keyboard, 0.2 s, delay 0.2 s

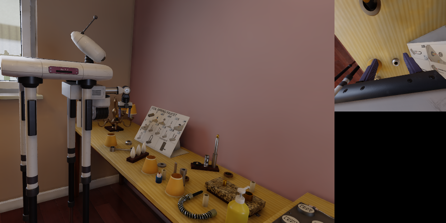R -328 425 1843, -1 100 3, 88 -1 47, 70. Base. Camera 637, 2 19 98, 100 -9 0

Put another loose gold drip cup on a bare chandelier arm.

> d28 f4 s38 e1
